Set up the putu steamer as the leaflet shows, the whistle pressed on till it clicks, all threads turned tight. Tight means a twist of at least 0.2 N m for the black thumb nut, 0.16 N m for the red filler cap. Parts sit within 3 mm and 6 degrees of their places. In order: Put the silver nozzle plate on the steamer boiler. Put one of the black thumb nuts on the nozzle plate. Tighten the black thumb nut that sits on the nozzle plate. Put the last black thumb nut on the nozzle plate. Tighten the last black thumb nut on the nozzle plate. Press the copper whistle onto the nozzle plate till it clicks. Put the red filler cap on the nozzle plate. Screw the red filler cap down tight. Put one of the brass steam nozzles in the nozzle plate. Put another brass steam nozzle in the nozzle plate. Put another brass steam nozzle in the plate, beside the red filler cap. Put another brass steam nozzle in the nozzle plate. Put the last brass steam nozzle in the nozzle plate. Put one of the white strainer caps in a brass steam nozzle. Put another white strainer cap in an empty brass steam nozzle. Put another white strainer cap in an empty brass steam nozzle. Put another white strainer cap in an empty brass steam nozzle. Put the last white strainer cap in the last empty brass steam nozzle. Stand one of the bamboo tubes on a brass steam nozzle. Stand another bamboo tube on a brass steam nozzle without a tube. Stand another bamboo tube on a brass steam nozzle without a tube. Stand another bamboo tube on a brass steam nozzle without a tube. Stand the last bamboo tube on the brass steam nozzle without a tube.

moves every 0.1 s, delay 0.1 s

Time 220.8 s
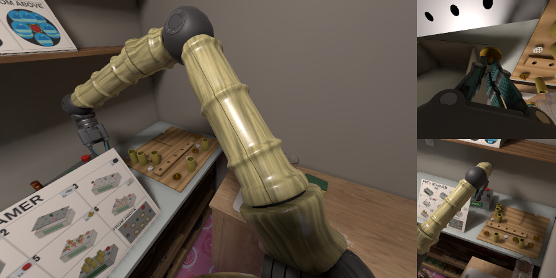C534 R398601358534586462571503570011e485503355

R460500466494507494500
R461500467495507494500
R464503470496506495500e467521490
R470505474496504496500
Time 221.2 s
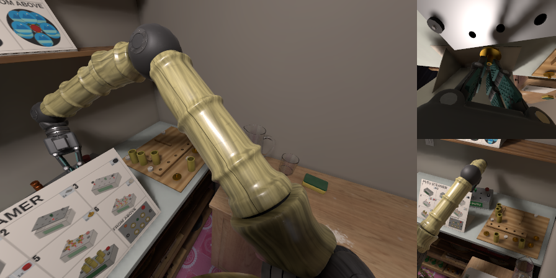C534 R381602344538580453578500563011e469512349

R481509483497503498500
R490512492499502499500
R496508497
R499503499
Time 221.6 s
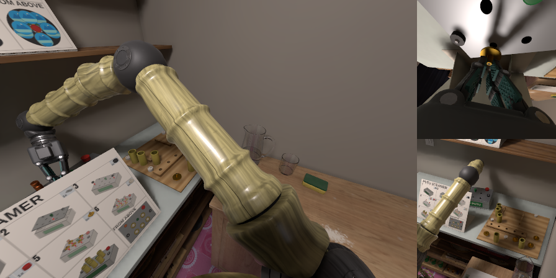C534 R375606339538577450580500561011e463516347

hold
R501499500
hold
hold
hold
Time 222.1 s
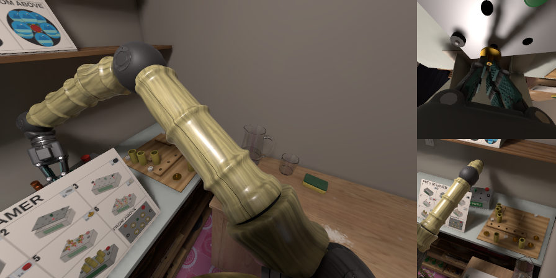C534 R375606339538578450580500560011e462517347

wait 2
R500501500502500501500
R501503502505500504500
R502504502505500504500
R501503501
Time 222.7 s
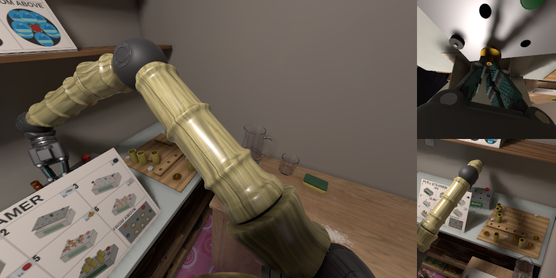C534 R376607339535581453580500560011e463515347

R500504500501500501500
R499505499
R500505500
R500504500
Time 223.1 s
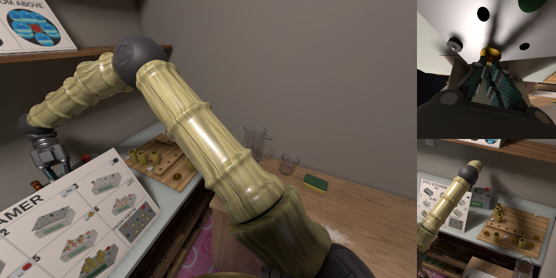C534 R376609339534582454580500560011e464514347

R499504500
R500504499
R500503499
R500502500
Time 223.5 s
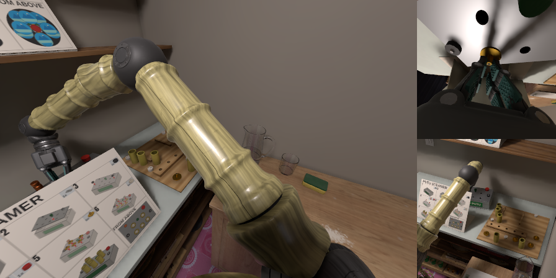C534 R376611339534582454580500560011e463515347

hold
hold
R500500500
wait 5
R500500499500500500510
R500500499500500500509
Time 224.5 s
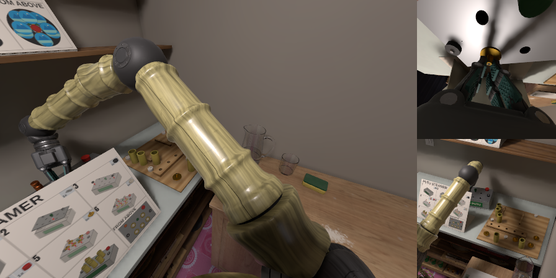C534 R375611339534582454580500560011e463515347

hold
R500500500
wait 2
R500490500
R501481501500500500506
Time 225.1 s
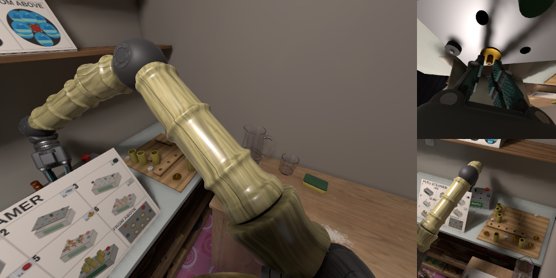C534 R375611339534582454580500560020e463515347

R507478507501500501500
R516482515503500502500
R526491526504500503500
R534500534505500504500e533483514
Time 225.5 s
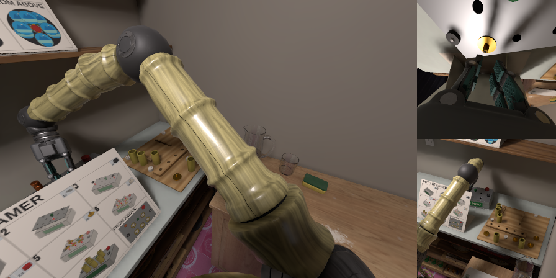C534 R379603343533584456580500560026e468509347

R538504538507500505500e537483515
R538504538507500505500e538483512
R538503536507500505500e537483509
R539504535508500505500e538483508
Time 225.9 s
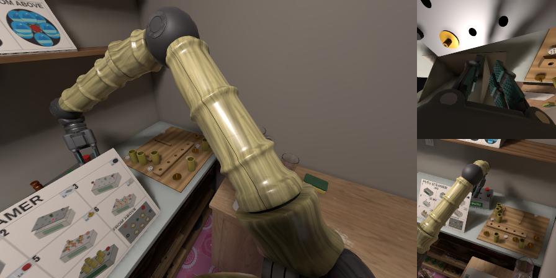C534 R395604358527589464580501560026e484502352

R541504532509500506500e541482506
R544504528509500506500e543481503
R547503522509500505500e545480500
R549503516508500505500
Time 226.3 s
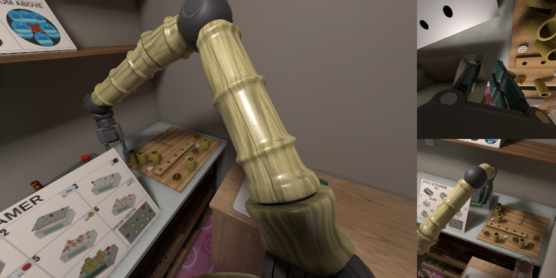C534 R416606374517596477580500560026e507492356

R551503509508500506500
R552503503508500506500
R553503498508500505500e549479487
R552503495507500504500e547482486
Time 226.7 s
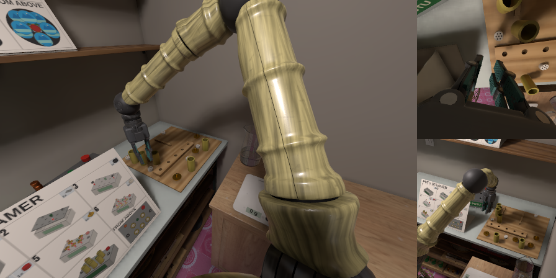C534 R438608377508599488580501560026e529482352

R552504494507500504500e546483484
R549506494506500504500
R539511495505500503500
R526515497503500501500
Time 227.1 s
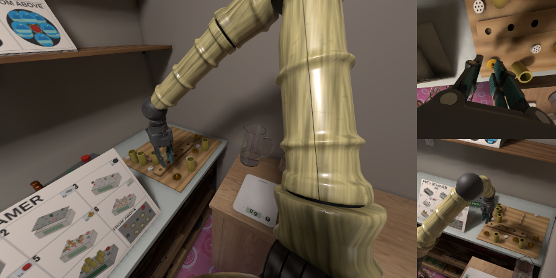C534 R460611375500600498580501560026e547477346

R512511499
hold
hold
hold
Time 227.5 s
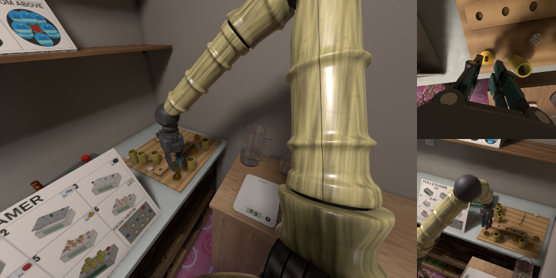C534 R465615374500600500580500560026e548476345

hold
hold
hold
R499511500
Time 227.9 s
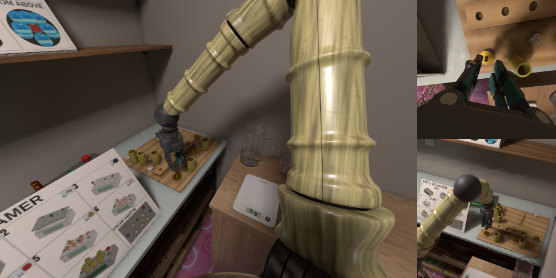C534 R465615374500600500580500560026e548476345

R498523500
R498529500e483509511
R500529500e484510512
R501524499e485508509
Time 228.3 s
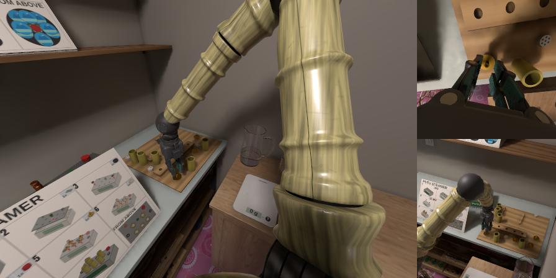C534 R464625374500600499580500560026e543479348

R500517499e489505506
R499509499
hold
hold
